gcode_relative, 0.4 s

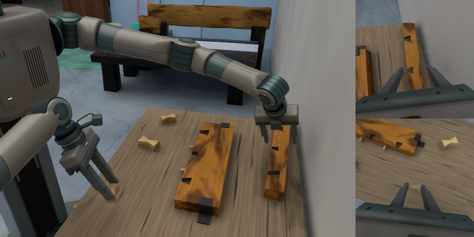R 501 -64 100, 37 20 -90, 48 -88 0, 45. L 830 428 82, 10 45 -89, 96 20 21, 80. Base. Camera 986 -483 684, -46 73 -51, 85 52 -2

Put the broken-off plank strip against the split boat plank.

T1 G91 G1 X0.0 Y0.0 Z0.0 A0.0 B0.0 C0.0 S30.8
T2 G91 G1 X-6.2 Y4.1 Z-35.7 A-0.5 B1.3 C0.1 S77.3
